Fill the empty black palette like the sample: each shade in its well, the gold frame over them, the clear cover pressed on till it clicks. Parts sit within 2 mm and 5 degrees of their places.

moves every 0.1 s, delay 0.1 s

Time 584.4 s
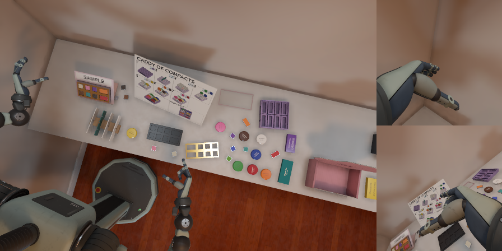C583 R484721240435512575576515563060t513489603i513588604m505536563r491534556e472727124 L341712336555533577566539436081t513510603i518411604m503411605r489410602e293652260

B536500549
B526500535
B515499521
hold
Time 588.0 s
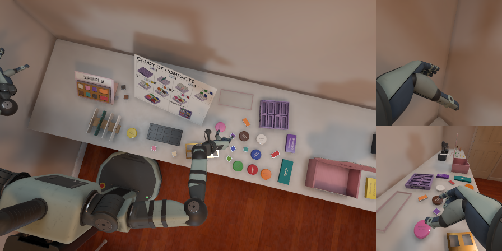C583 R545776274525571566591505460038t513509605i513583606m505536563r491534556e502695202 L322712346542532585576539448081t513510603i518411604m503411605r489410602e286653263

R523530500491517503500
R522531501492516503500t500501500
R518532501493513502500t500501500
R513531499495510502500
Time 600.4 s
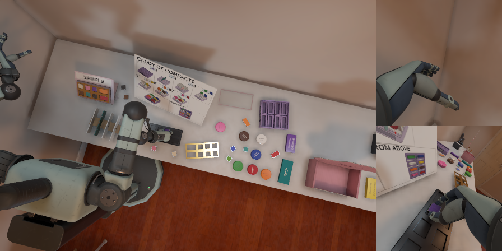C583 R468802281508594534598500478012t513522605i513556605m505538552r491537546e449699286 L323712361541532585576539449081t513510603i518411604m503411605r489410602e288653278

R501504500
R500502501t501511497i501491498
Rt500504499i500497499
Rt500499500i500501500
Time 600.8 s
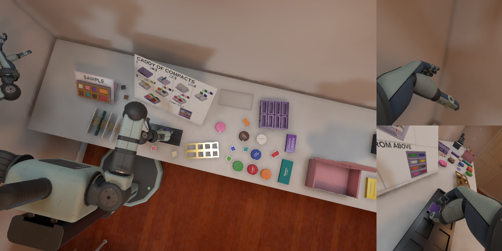C583 R468803282508594534598500478012t513522605i513556605m505538552r491537546e449701286 L323712361541532585576539449081t513510603i518411604m503411605r489410602e288653278

hold
Rt500499500i500501500
Rt500499500
Rt500497500i500503500
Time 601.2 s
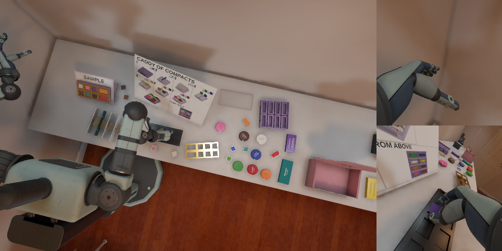C583 R468803282508594534598500478015t513520605i512558605m505538552r491537546e449701286 L323712361541532585576539449081t513510603i518411604m503411605r489410602e288653278

Rt500496500
Rt500497500m500500502r500499501
R501500499t500499500m500499505r500499504
Rm500498506r500499504
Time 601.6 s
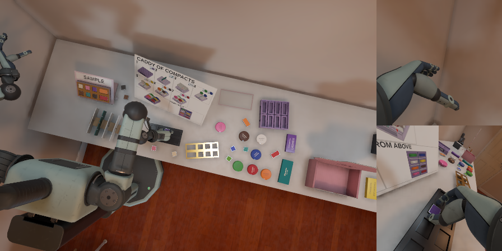C583 R468803282508594534598500478019t513517605i512560605m505538553r491536547e449701286 L323712361541532585576539449081t513510603i518411604m503411605r489410602e288653278

Rt500501500m500499506r500499504
Rm500500505r500499504
Rm500500502r500499504
Rm500500502r500499503
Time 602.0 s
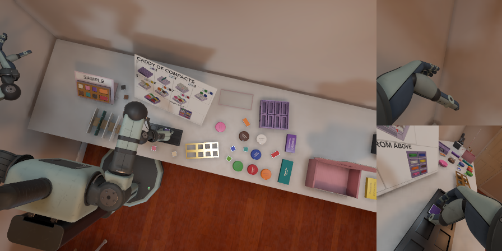C583 R469803282508594534598500478018t513518605i513561605m505536560r491535552e449701286 L323712361541532585576539449081t513510603i518411604m503411605r489410602e288653278

R500499499r500499502
R500493499m500501501
R499486500m500501501r500500501
R494480504500495501500
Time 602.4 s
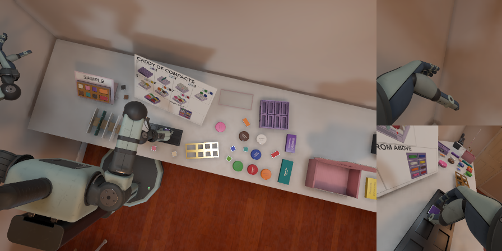C583 R468801282508594534598500478018t513518605i513561605m505536562r491534555e449700286 L323712361541532585576539449081t513510603i518411604m503411605r489410602e288653278

R487478509501489501500t500499500
R481484513502485501500
R477491515502483501500i500501500
R476496517501482501500
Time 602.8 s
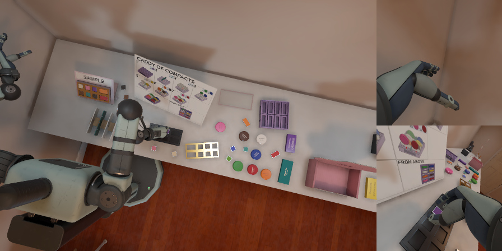C583 R462794287500593536600501495019t513517605i513561605m505537562r491534555e446692286 L323712361541532585576539449081t513510603i518411604m503411605r489410602e288653278

R477497517501481501500
R477497516502481502500
R477497516502482502500t500499500
R477497516502482502500
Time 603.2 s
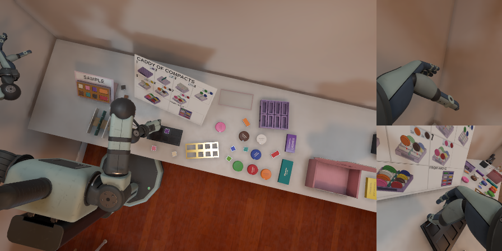C583 R451792295489593536597503523019t513517605i513562606m505537562r491534555e440690286 L323712361541532585576539449081t513510603i518411604m503411605r489410602e288653278

R477497517502481502500i500501500
R477498517502481501500
R477497517502482501500
R476497517502482502500
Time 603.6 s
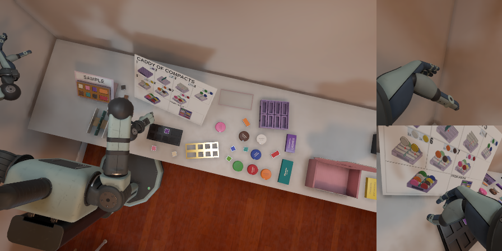C583 R440791302478592533587503549021t512516605i513563606m505537562r491534555e439687286 L323712361541532585576539449081t513510603i518411604m503411605r489410602e288653278

R476497516502482502500t500499500
R477497516502482502500
R476497516501481502500i500501500
R477496517501481502500
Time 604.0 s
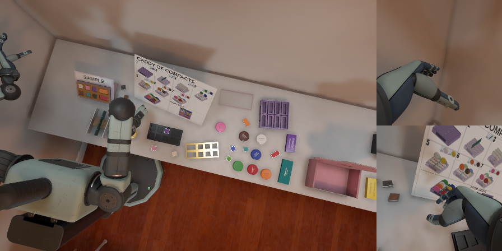C583 R429790310468590528571503570021t512516605i513563606m505537562r491534555e442683285 L323712361541532585576539449081t513510603i518411604m503411605r489410602e288653278

R476496517502481502500t500499500
R476497517502481502500
R476497517502481501500
R476496517502481501500
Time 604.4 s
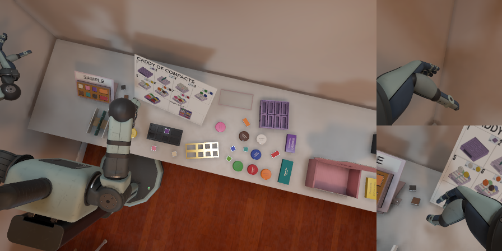C583 R419789318459589520549503587022t512515605i513564606m505537562r491534555e443679284 L323712361541532585576539449081t513510603i518411604m503411605r489410602e288653278

R477497517502481502500t500499500
R479498518501481501500
R480499519501481500500i500501500
R482500519501482500500
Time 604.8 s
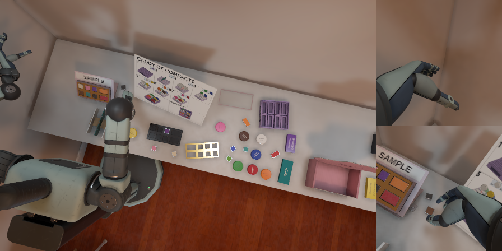C583 R409788326455589510523501597023t512514605i513564606m505537562r491534555e441680284 L323712361541532585576539449081t513510603i518411604m503411605r489410602e288653278

R486502519501482499500
R493505519501483497500
R500508520501484495500
R504515517501486495500
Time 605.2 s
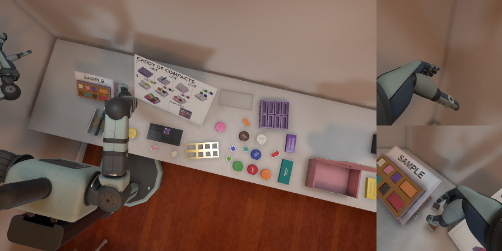C583 R404791335458591498494500600024t512514605i513565606m505537562r491534555e438685286 L323712361541532585576539449081t513510603i518411604m503411605r489410602e288653278

R505521513501489495500
R503519507500494497500
R501513502
R501507499
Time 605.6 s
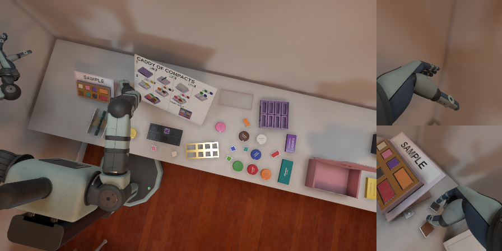C583 R405799339463593493484501599024t512514605i513565606m505537562r491534555e438694287 L323712361541532585576539449081t513510603i518411604m503411605r489410602e288653277

R501504498
hold
hold
hold
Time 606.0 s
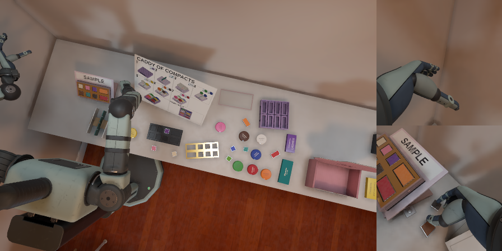C583 R405800339463593493484501599024t512514605i513565606m505537562r491534555e438695287 L323712361541532585576539449081t513510603i518411604m503411605r489410602e288653277

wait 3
R499501507500502500500t500501500i500499500
R498504515500504500500t500502500i500498500
R497507515t501507499i501493499
R498510512501503500500t500501500i500499500
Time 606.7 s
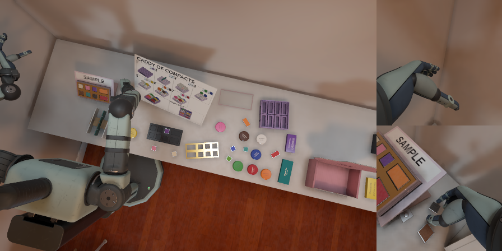C583 R405801344463593495487501599022t512515605i513563606m505537562r491534555e437699288 L323712361541532585576539449081t513510603i518411604m503411605r489410602e288653278

R500511506
R501510500t500500501i499500500
R501507498t500504500i500495500
Rt500505500
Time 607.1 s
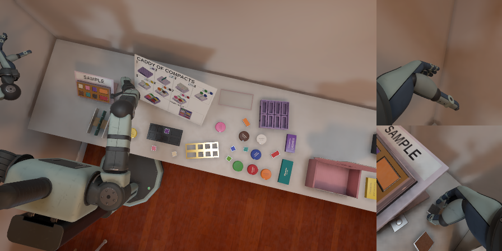C583 R404806346463593496489500599019t513517605i513562605m505537562r491534555e436704288 L323712361541532585576539449081t513510603i518411604m503411605r489410602e288653277

R500501499t500506500i500495500
Rt500506500i500495500
Ri500495500
Rt500506498i501494498
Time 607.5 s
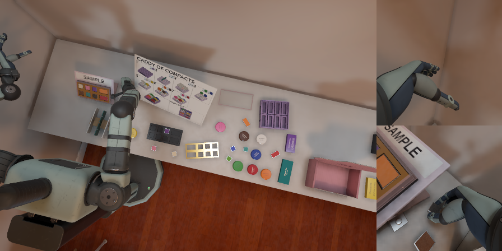C583 R404806346463593496489500599014t513521605i513557606m505537562r491534555e436704288 L323712361541532585576539449081t513510603i518411604m503411605r489410602e288653278

R500500498t501516495i502484495m500500498r500500498
R501494498t502526490i504476490m500500497
R501484497500500501500t502529489i504474489r500500498
R502469494500500502500t501520493i503481493m500500497r500500498
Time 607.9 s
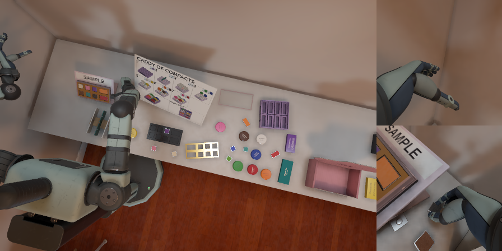C583 R404804346463593496489500599011t513523604i514555605m505537560r491534553e436703288 L323712361541532585576539449081t513510603i518411604m503411605r489410602e288653278

R504457489500500503500t501512497i500488496m500500497r500500498
R506450484499500505500t502513497i500487496r500500498
R507448480499500506500t503516495i502484494m500500497r500500498
R507448478499501507500t503519493i503481493r500500498
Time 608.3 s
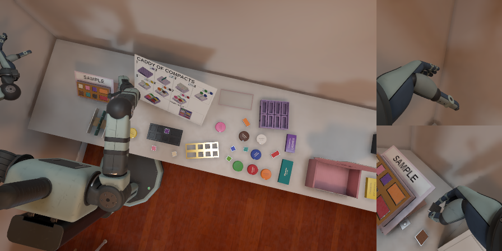C583 R406783340457590496490500599011t513522604i513556605m505537557r491534551e441681285 L323712361541532585576539449081t513510603i518411604m503411605r489410602e288652277

R506449477499501507500t503522492i504479492m500500498r500500498
R501451475499500507500t503525491i504477491m500500498r500501498
R493457474499500508500t503527490i504474489m500500498r500501498
R477480476499501507500i498474488m500501498
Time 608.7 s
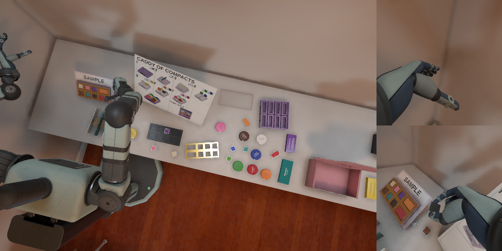C583 R406765331449586495491500600009t511524604i524554605m505537554r491535549e445667278 L323712361541532585576539449081t513510603i518411604m503411605r489410602e288653278

R464505480499501505500t509525490i493475488r500501499
R461521488499500503500t511518494i499481493r500501499
R467526494500500502500t509512497i499489497r500501499
R477522497t505512497
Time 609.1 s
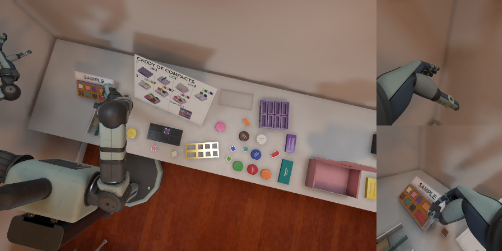C583 R392767325443582495492501600011t515523605i514555605m505538553r491536547e441666278 L323712361541532585576539449081t513510603i518411604m503411605r489410602e288653278

R487515497t500512497
R495506497t498512497
R499501498
hold
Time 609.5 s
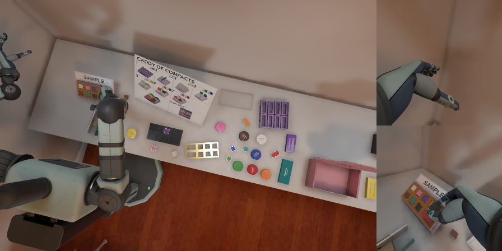C583 R386773324443582495492500600012t517522605i512556605m505538553r491536547e437672282 L323712361541532585576539449081t513510603i518411604m503411605r489410602e288653278

Rt498512497
hold
B498494495
B493483487
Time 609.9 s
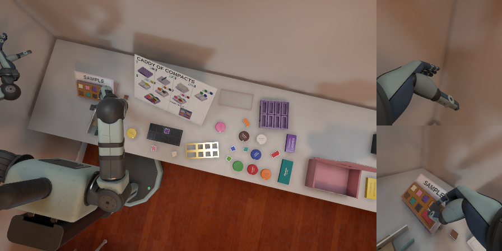C583 R386773324443582495492500600012t515522605i512556605m505538553r491536547e437672282 L323712361541532585576539449081t513510603i518411604m503411605r489410602e288653278

B487471478
R507498496 B482460470
B477452463
B474446458
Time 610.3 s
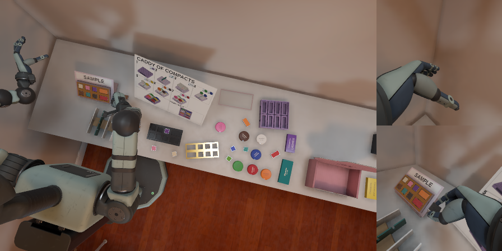C583 R411773312442582500501500600012t515522605i512556605m505538553r491536547e458672265 L351712354548532581571539442081t513510603i518411604m503411605r489410602e308653274

B473442455
B473442455
Rt499512496i502488496 B474445457
B476450461
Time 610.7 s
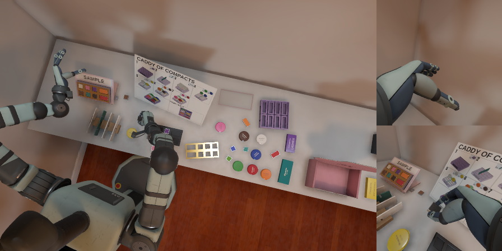C583 R446773288443582508514500599012t514522605i512556605m505538553r491536547e485672236 L392712338559532574563539433081t513510603i518411604m503411605r489410602e339652265

B479456466
B484465473
B490477481
B495489491
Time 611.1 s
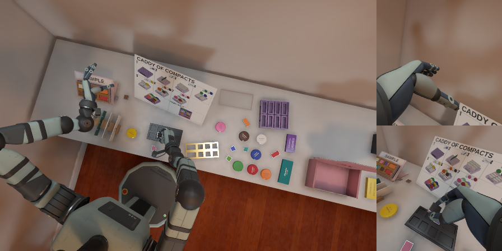C583 R466773271444581513522500597012t513522604i513555605m505538553r491536547e500672216 L417711325565532569557540428081t513510603i518411604m503411605r489410602e357653257

hold
hold
hold
R501498497500501500500
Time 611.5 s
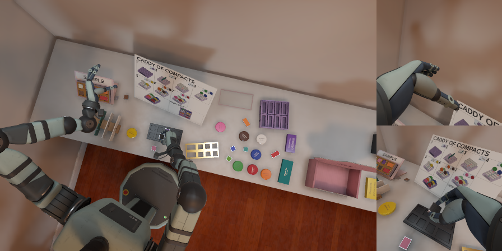C583 R465773272444582513522500597012t513522604i513555605m505538553r491536547e500672216 L416713326565532569557539428081t513510603i518411604m503411605r489410602e358653257

hold
hold
hold
hold
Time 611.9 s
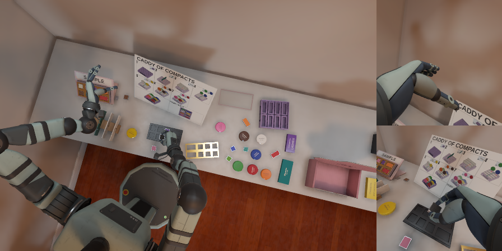C583 R466773271444582513523500597012t513522604i513555605m505538553r491536547e500672215 L417712325565532569557539428081t513510603i518411604m503411605r489410602e358653257

hold
R500504499499500497500
R500510498499500493500
R500515499498499488500e486504507
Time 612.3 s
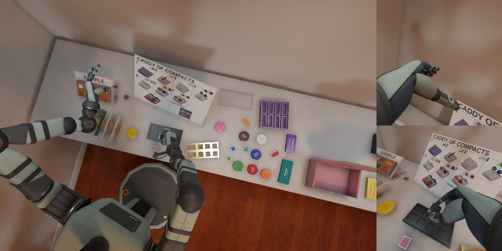C583 R466774271447584512523500597012t513522604i513555605m505538553r491536547e499672216 L416712326565532569557539428081t513510603i518411604m503411605r489410602e358653257

R499520499497499485500e487507507
R499522500496500484500e487511508
R499523500496500484500e486514509
R499524499497500484500t500514496i502487496e486517510
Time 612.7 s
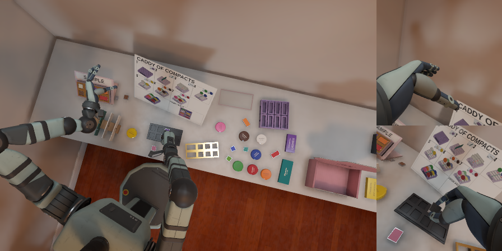C583 R466783272466594508523500597012t513522604i513555605m505538553r491536547e494675219 L416712326565532569557539428081t513510603i518411604m503411605r489410602e358653257

R499525499497499485500t500517495i503484495e487522510
R499526499497499488500t500514496i502487496e496526508
R499526499498500490500t501512497i502488497e502532507
R499520499e505526504
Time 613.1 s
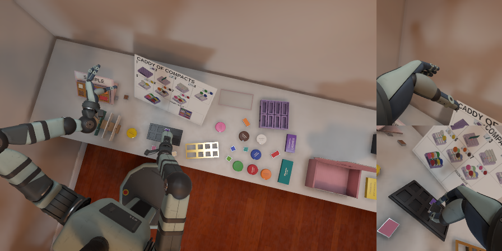C583 R466796272487599503522500598012t512522604i513556605m505538553r491536547e490687223 L416712326565532569557539428081t513510603i518411604m503411605r489410602e358653257

R500513499500500498500e506519502
R501506499e507511500
R501503498e507507499
Re507506499
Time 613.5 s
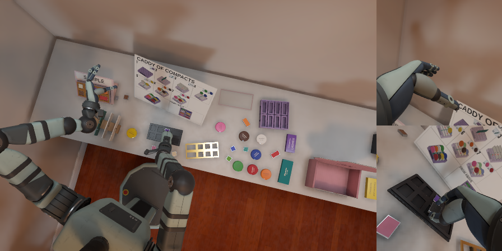C583 R466800272488599503522500597012t512522604i513556605m505538553r491536547e492692224 L416712326565532569557539428081t513510603i518411604m503411605r489410602e358652257

hold
R500499499e507506499
Re508505498
hold
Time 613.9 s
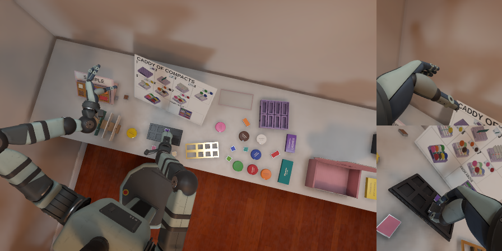C583 R466801272488599503522500597012t512522604i513556605m505538553r491536547e495694223 L416712326565532569557539428081t513510603i518411604m503411605r489410602e358653257

hold
hold
R500501499500502500500
R500502499500503500500
R500503499500503500500t503512497
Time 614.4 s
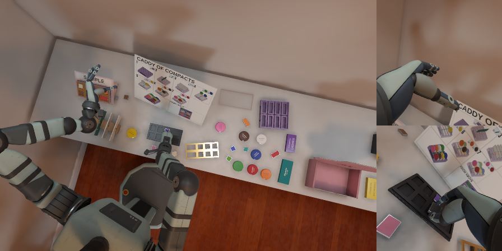C583 R466801272488599503523500597012t512522604i513556605m505538553r491536547e496694223 L416712326565532569557539428081t513510603i518411604m503411605r489410602e358653257

R500504499
R499503498
R499502499t501509498i501491497
R499500499t499503499i500497499
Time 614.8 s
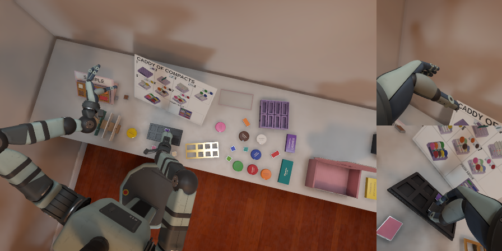C583 R466803272488599503526500597012t514522604i513556605m505538553r491536547e495696223 L416712326565532569557539428081t513510603i518411604m503411605r489410602e358653257

Rt499500500i500501500
Rt499499500
Rt500499500i500501500
Ri500501500
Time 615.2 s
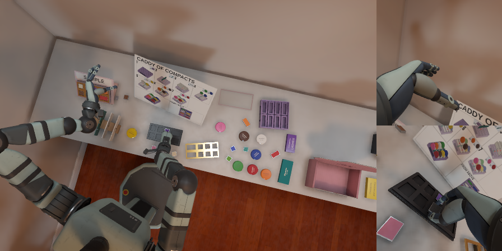C583 R465803272488599503526500597014t513521604i513557605m505538553r491536547e495696223 L416712326565532569557539428081t513510603i518411604m503411605r489410602e358653257

Rt500498500i500502500
hold
Rm500500501r500500501
Ri500501500m500499504r500499504
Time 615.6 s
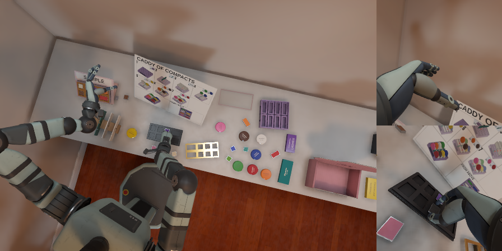C583 R465803272488599503526500597017t512519604i513559605m505538553r491536547e495696223 L416712326565532569557539428081t513510603i518411604m503411605r489410602e358653257

Ri500501500m500498506
Rm500499506r500499504
Rm500500505r500499504
Rm500500504r500499504
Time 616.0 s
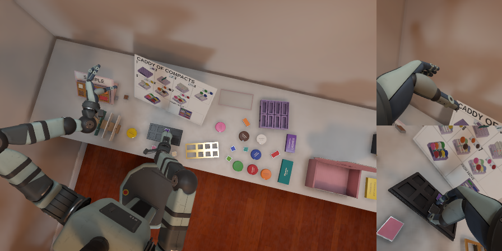C583 R465803272488599503526500597017t512518604i513560605m505536558r491535551e495696223 L416712326565532569557539428081t513510603i518411604m503411605r489410602e358653257

Rm500500502r500499503 Li499500500m500506500r500502500
Rm500500502 Li498500500m500528495r500517501
Rr500500501 Li496500500m501547477r501544489
Li496500500m502544463r502553464
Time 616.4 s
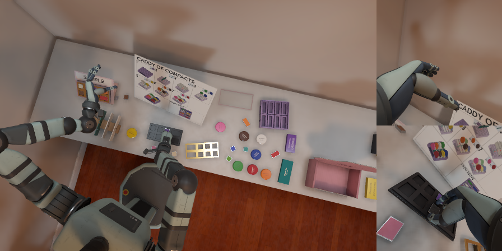C583 R465803272488599503526500597017t512518604i513560605m505536562r492534555e495696223 L416712326565532569557539428081t513510603i517411604m503419605r489414603e358653257

Lm502525466r502537455
Lm502508480r501514468
Lm500502493r501502487
Lm500501495r500500495
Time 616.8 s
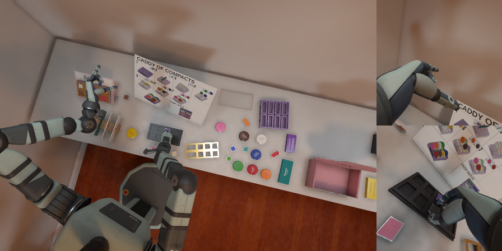C583 R465803272488599503526500597017t512518604i513560605m505536563r492534555e495696223 L416712326565532569557539428060t513511603i513412604m505463566r491466560e358653257

R500498499 L500501498t500499500i500501500r500500496
R500493499 L502510498497497500500t500496501i500504501
R501487498t500498500i500502500 L503519498495495500500t500499500i500501500
R501484499501501502500 L497520501495493499500t500497501i499500500
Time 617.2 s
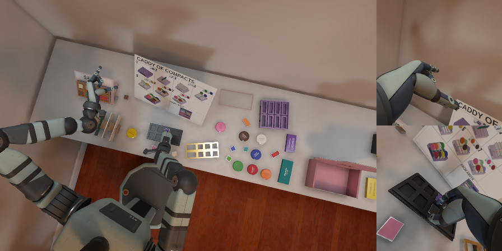C583 R466802272488599503526500597017t512518604i513560605m505536563r492534555e495696223 L418714325564534569558538428057t513509604i513416605m505464563r491466556e353658259

R502483499502502505500 L498518500495493499500t500497501
R505484497502502506500 L499517499495493499500i500498499
R507484496502501505500 L500516499495493500500
R508485496502501506500t500498500i500502500 L501518500494493500500t500497500i500501500
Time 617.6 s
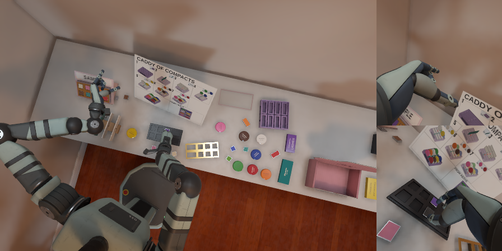C583 R466794271482598506528500596020t512517604i513562605m505536563r492534555e500689221 L415724326556539573567531432053t513506605i513417606m505464562r491467556e338692264

R509486497503503509500 L499525501493492499500t500496501i500501500
R510486497504504511500 L499530501492491499500t500481502i500516502m500500498r500500498
R513483496505504513500t501497500i500502500 L500534501491489499500t500499500i500497499m500499500r500500499
R518480494505505515500i500502500 L500540500489487499500t500501499i500495498
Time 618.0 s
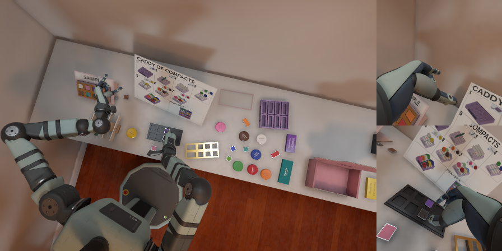C583 R469789271472595510531499595022t512515604i513564605m505536563r492534555e507686217 L415734327548546575574525438043t513500606i513425607m505464562r491466555e341701267

R525475492506507515500t500497500i500503500 L500544500488486499500t500506498i500493497m500500501r500500501
R531468491506509514500 L500545501488485499500t500501499i500500498
R534464489506510512500t500498500i500502500 L499545501488485499500t500498499i500503498
R536463489505511510500 L499545501488485499500t500497500i500500499
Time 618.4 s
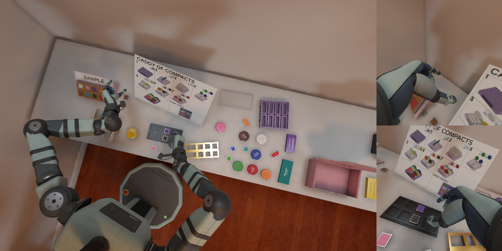C583 R479778269454586522541499591026t513512604i513567605m505536563r492534555e523682205 L414753328533558574586514451043t513500605i513424606m505463562r491467555e351715272

R537464489504511508500 L499545501488485499500t500496500i500502500
R537463489503511506500e521482459 L499545502488485499500t500495500i500505500
R535466489502510505500 L499544502488486499500t500493500
R531469491502509504500 L499543502489486499500t500497500i500504500
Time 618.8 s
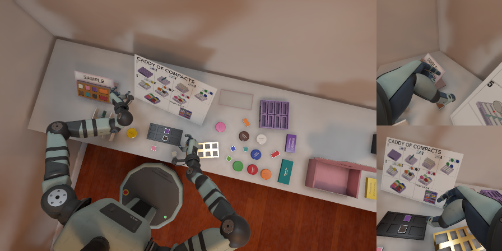C583 R495762264449578535556499583028t513511604i513568605m505536563r492534555e534674188 L413773329518571568595505470038t513496605i513427605m505464562r491466556e363731271

R525476492502507502500 L499543502490488499500t500497500i500505500
R517484495501505501500 L499540502492490499500t500497500i500505500
R509490497500503501500 L498533501495494500500
L499522500498497500500t500496500
